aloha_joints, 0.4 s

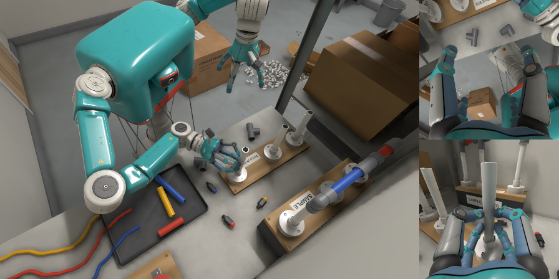R joints 67 59 -80 132 -20 -86 -125, 533 -195 962, 100 4 -1, 2 -71 -71, 23, tips 0 -18 121, 19 0 122, 0 19 122, -19 0 122. L joints 127 31 -81 75 -55 97 -18, 419 -1 1116, 0 0 -100, 0 -100 0, 126, tips 0 73 123, 73 0 123, 0 -73 123, -73 0 123. Torso joints 353. Base. Camera 606 -535 1580, -26 49 -83, 86 50 3
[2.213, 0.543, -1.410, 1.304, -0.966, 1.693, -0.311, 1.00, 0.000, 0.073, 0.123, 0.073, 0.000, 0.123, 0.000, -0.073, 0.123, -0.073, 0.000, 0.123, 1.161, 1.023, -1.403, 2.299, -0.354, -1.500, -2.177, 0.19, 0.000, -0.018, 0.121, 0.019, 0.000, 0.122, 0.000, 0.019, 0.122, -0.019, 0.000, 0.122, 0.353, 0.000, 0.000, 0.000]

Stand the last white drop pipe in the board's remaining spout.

[2.213, 0.542, -1.410, 1.303, -0.966, 1.694, -0.311, 1.00, 0.000, 0.073, 0.123, 0.073, 0.000, 0.123, 0.000, -0.073, 0.123, -0.073, 0.000, 0.123, 1.151, 1.016, -1.410, 2.291, -0.370, -1.499, -2.171, 0.07, 0.000, 0.000, 0.111, -0.010, 0.000, 0.103, 0.000, -0.011, 0.102, 0.010, 0.000, 0.103, 0.353, 0.000, 0.000, 0.000]
